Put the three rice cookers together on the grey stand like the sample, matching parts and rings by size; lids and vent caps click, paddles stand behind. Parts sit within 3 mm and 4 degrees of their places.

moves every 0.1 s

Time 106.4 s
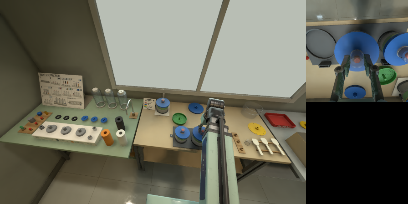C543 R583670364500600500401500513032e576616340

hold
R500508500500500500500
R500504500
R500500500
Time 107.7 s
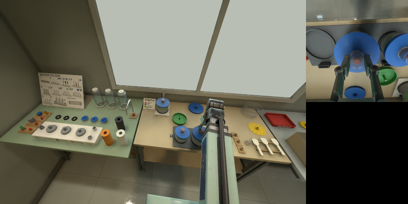C543 R583671364500600500401500513032e576617340

hold
hold
hold
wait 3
R500488500
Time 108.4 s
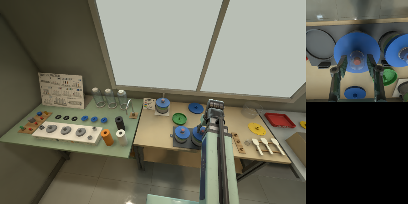C543 R583671364500600500401500513046e576617340

R501477500500501500500
R504471501500503500500
R508474501500507500484
R514483502499516501500
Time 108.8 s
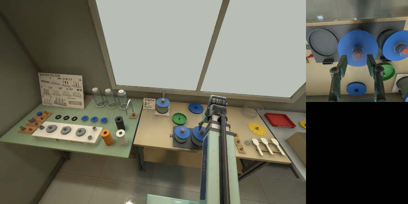C543 R584664364500600500401500515045e576611340

R520491503499525501500
R528499504499531501500
R536505504499533501500
R542510505499532501500
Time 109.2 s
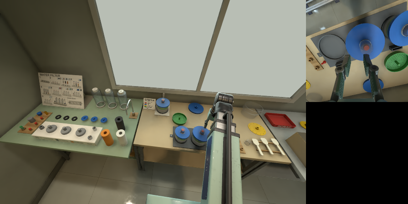C543 R592662365499600499411499545030e584609342

R546513505499532501500
R546514506499532501500
R544515505499533501500
R541514505499533501500
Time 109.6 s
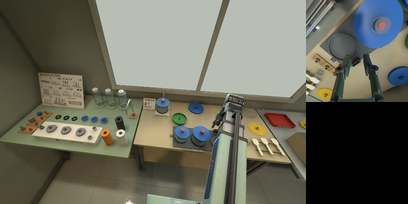C543 R607666367497600499433499574030e598613345

R540514505500533501500
R542515505500532501500
R545517506499531501500
R548518506499531501500
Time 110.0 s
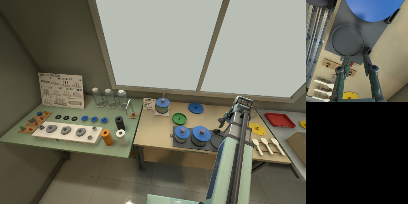C543 R621671368495600500465498594030e611617347

R548520506499532501500
R543519505499533500500
R536518505499533500500
R526517503499530501500
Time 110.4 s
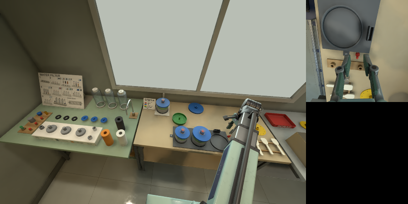C543 R636678370494600501501499600030e624622350

R518514502500524501500
R510510501500515500500
hold
hold
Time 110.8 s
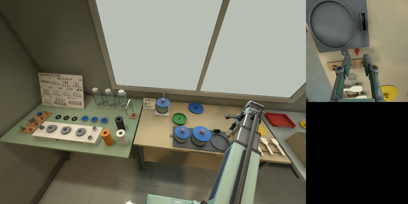C543 R640682371493600502523500597030e628625350

R500500500500501500500
hold
hold
hold
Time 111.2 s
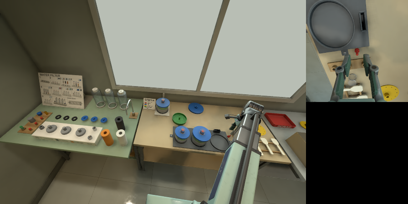C543 R641682371493600502524500597030e629625350

R500510500
R500519500
R501527500
R501528500
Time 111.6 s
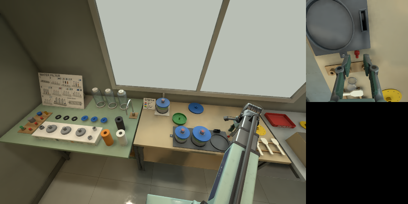C543 R641688371493600502524500597030e629629350

R500525500
R500520500
R500513500
hold
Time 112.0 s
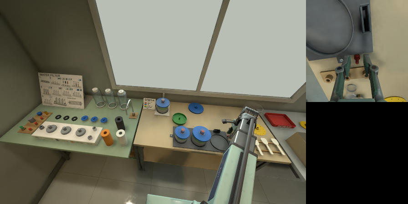C543 R641694371493600502524500597030e629635350

hold
R500500500500500500470
hold
hold
hold
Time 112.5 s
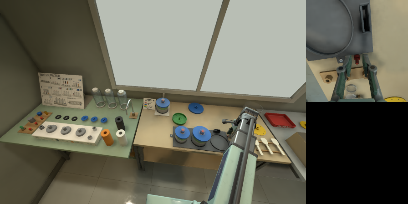C543 R641694371493600502524500597017e629636350

hold
hold
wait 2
R501491500
R502484501500500501500
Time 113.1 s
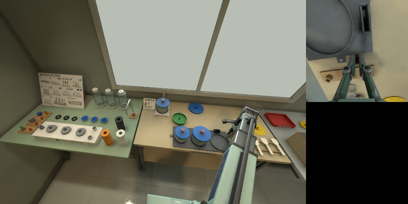C543 R641693371493600502524500597008e629636350

R502481506503501508500
R501486512505502517500
R501492521508503525500
R501496529509504529500
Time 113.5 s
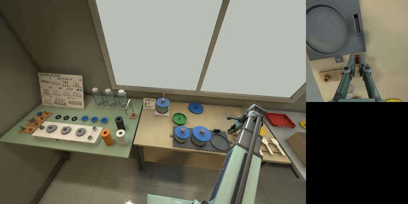C543 R641688375475597508526499596008e636632351

R502499539510504531500
R503501546510505531500
R505502549511505532500
R505504548511505532500
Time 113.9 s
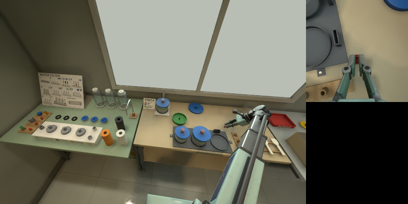C543 R642689390444580520532498595008e654639359

R504505542511505532500
R503506535510504531500
R502508526509504526500
R501510518507503521500
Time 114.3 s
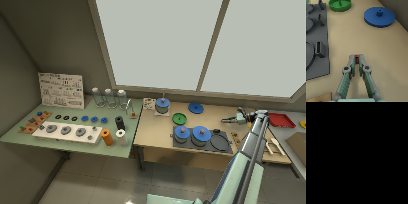C543 R643691401422555531537499593008e668654366

R500508510505502513500
hold
hold
R500500500
hold
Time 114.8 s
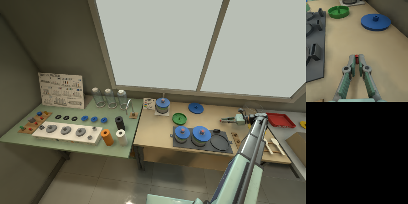C543 R643692403419547534538499592008e671661367

hold
R500505500
R500510500
R500512500
R500510500
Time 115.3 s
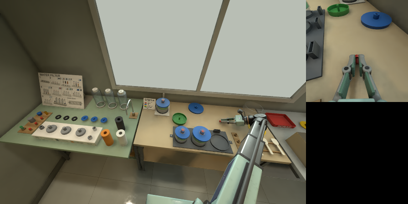C543 R643695403418547534538499592008e671663367

R500506500
hold
hold
hold
R500500500500500500522
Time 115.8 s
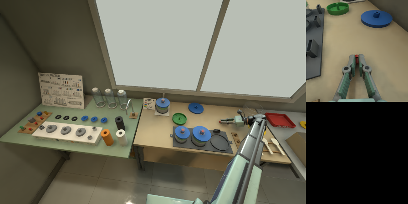C543 R643696403419547534538499592008e671664367

hold
hold
hold
hold
hold
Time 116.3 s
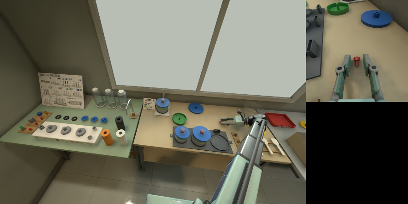C543 R643696403419547534538499592030e671664367

R500489500
R501478500
R504468501501499499500
R508467502503496496505
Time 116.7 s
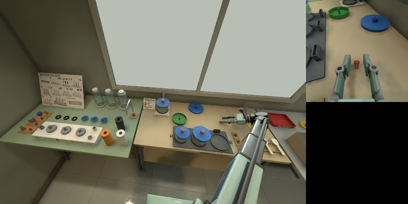C543 R644689403419548534538499593030e672659367

R516471505506490490500
R525475507510485484500
R536478511512481479500
R545479513513480477500
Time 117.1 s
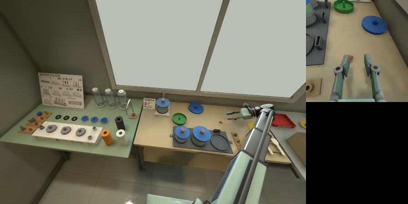C543 R652681406423559526520483596035e677647372

R550481514513479477497
R552483515513480478500
R551486514513479478500
R550486514514479478500
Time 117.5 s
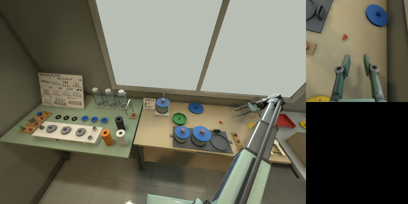C543 R669675410435574520491467594032e687634381

R548487514514479477500
R548487514513479477500
R547487514511477478500
R547488513508475479500
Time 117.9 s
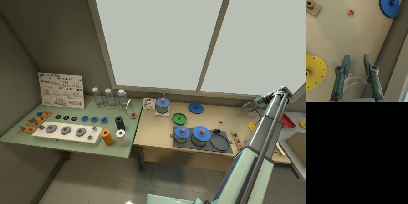C543 R685671415451585517459460582032e694624387

R547487513505473481500
R547487513502472481500
R548487513501472482500
R548486513501472482500
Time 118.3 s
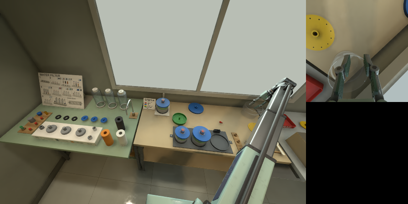C543 R701667419466594507428470563032e701616397

R552486514502473482500
R555486516502473482500
R554488515501473482500
R548492514501472482500
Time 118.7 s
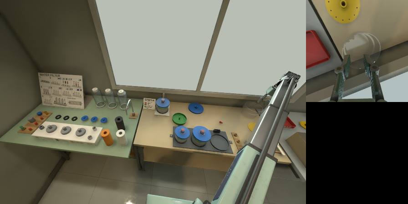C543 R719662424485599501408485536032e709609405

R536498510501474484500
R524503507501478486500
R513504504501486491500
hold
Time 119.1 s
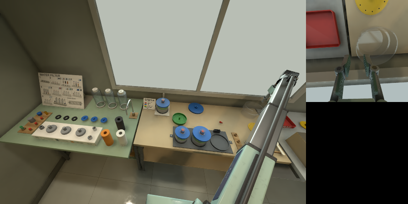C543 R727663426499600500401499514032e710608409

R502501501500498498500
hold
R500500500
hold
R500506499
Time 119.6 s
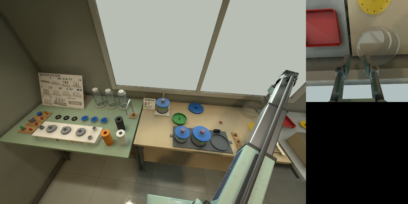C543 R727663426500600500401500513032e709608409

R499517499
R499529499
R499535500
R499535500
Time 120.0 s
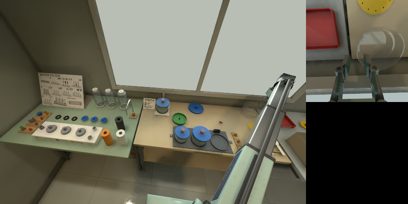C543 R727670426500600500401500513032e709615408

R499532500
R500524500
R500514500
hold
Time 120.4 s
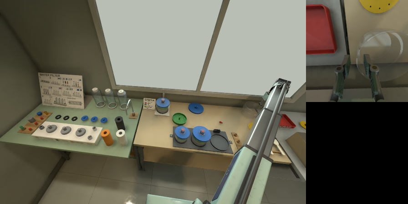C543 R727679426500600500401500513032e709623408

hold
R500500500500500500468
hold
hold
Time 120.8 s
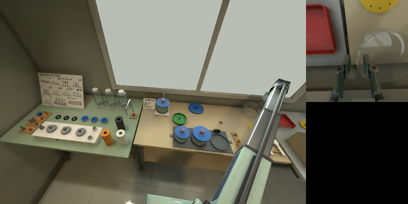C543 R727679426500600500401500513022e709623408

hold
hold
hold
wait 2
R499490494
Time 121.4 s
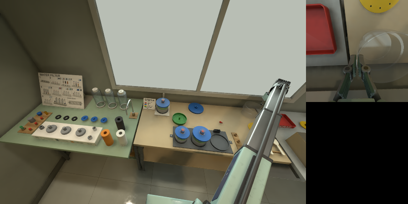C543 R727679426500600500401500513004e709623409

R496480489
R487466481
R475460476
R462465470
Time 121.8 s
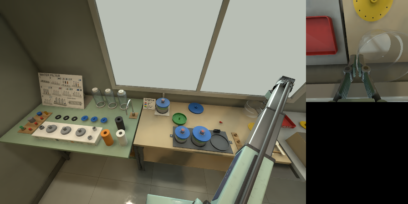C543 R722669420500600500401500513004e705615404

R453475465
R448488462
R446495461
R445499460
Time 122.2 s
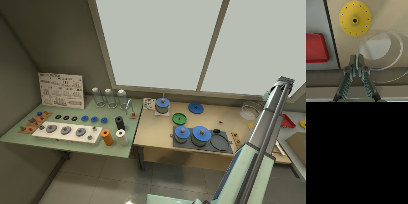C543 R705665408500600500401500513004e689610392

R444501459
R444502459
R444502460
R444502460
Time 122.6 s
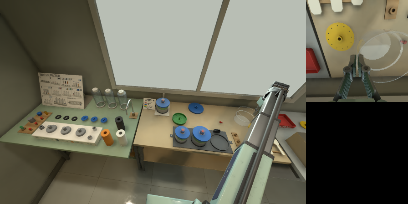C543 R687665394500600500401500513004e671611378

R444502461
R444501460
R445501460
R445501460
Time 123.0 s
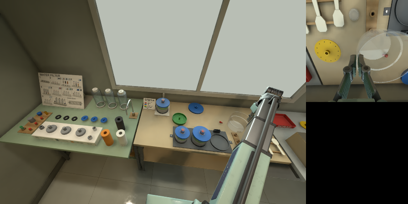C543 R668666381500600500401500513004e653612364

R445502460
R444502460
R444501460
R445501460
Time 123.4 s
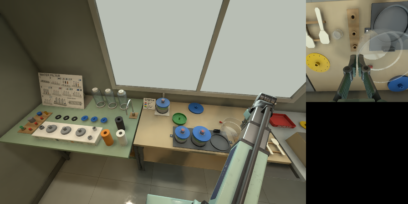C543 R650667368500600500401500513004e635613351

R448501462
R456501468
R467501476
R480501486
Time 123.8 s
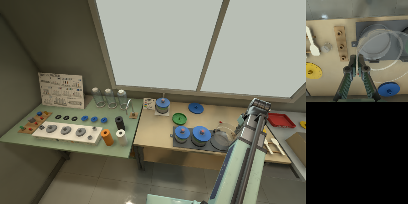C543 R636667358500600500401500513004e620613339

hold
hold
hold
hold
R500509500500500501500
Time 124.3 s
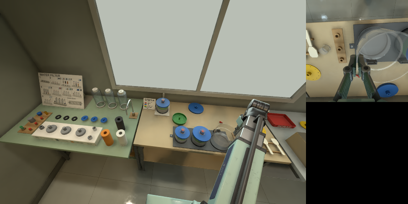C543 R634667357500600500401500513004e618613338

R500519500500500502500
R500524500
R500521500501500502500
R500516500
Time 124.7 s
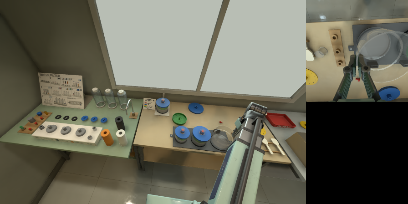C543 R634674357498600500401498513004e619619338

R500513500
R500509500
hold
hold
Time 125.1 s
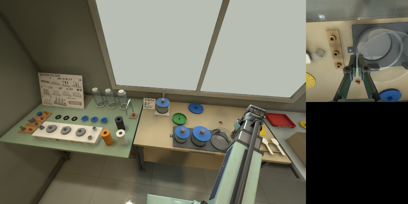C543 R634677357498600500401498513004e619622337

hold
R500500500500500500518
hold
hold
hold
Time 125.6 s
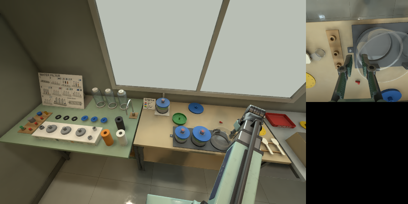C543 R634677357498600500401498513024e619622337

hold
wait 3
R500488500
R499476501
R493461505
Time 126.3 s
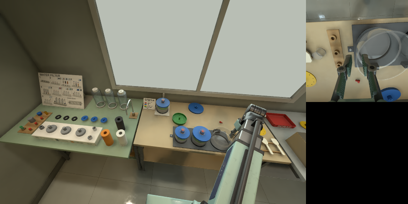C543 R634674357498600500401498513024e619619337

R485456511500500500510
R471463521
R458477529
R450494535
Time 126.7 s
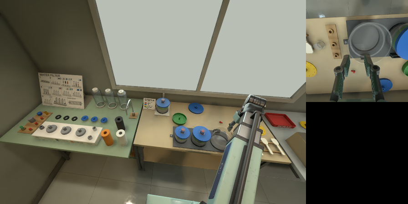C543 R626662363498600500401498513034e613609342

R446506538
R446512538500500500500
R446515538
R446515538
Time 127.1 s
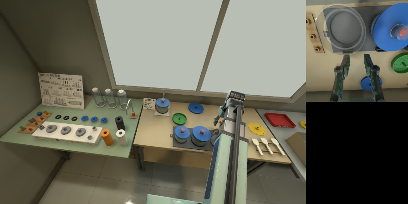C543 R609665375499600500401499513034e598611353

R447515538500500500500
R447516538
R447516538
R446516538501499500500
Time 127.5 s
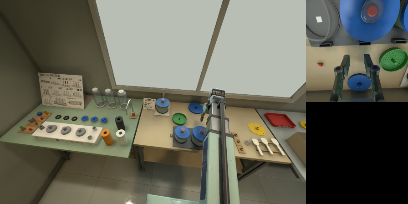C543 R591670388499600499401499513034e584616364

R446515538
R446516538
R447515538500500500500
R448515537
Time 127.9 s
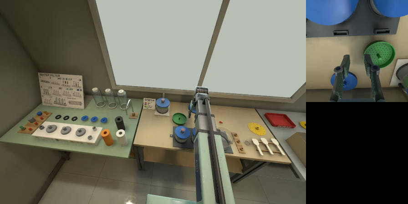C543 R573675400500600500401500512034e569620376

R450514535
R458512529
R468509523
R481506514
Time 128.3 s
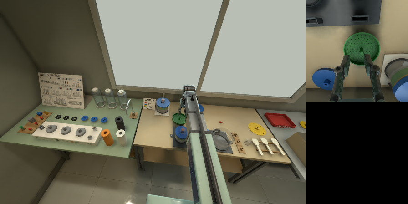C543 R559679411500600500401500512034e557623386

hold
hold
hold
hold
R500509500
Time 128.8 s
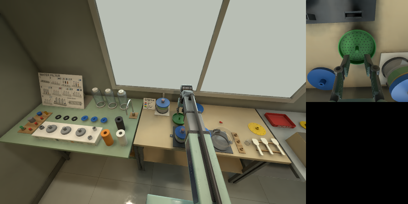C543 R556680412500600500401500513034e555624387

R500518500
R499526500
R499528500
R499526499
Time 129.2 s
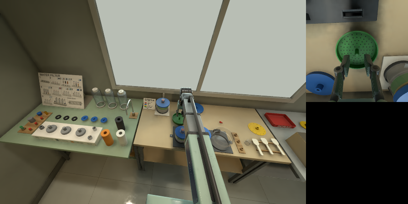C543 R556687412500600500401500513034e555630387

R500522499
R500514500
hold
hold
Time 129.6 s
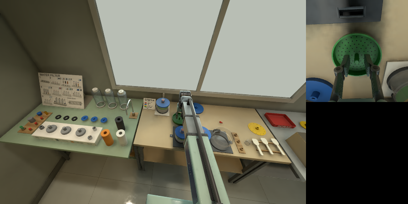C543 R556693412500600500401500513034e555635387

R500500500500500500472
hold
hold
hold
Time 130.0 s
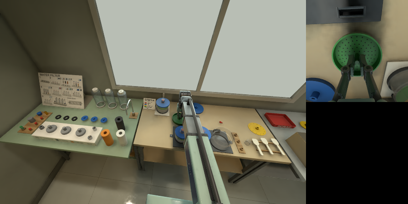C543 R556693412500600500401500513011e555635387

hold
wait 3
R500487500
R501473500
R503453497
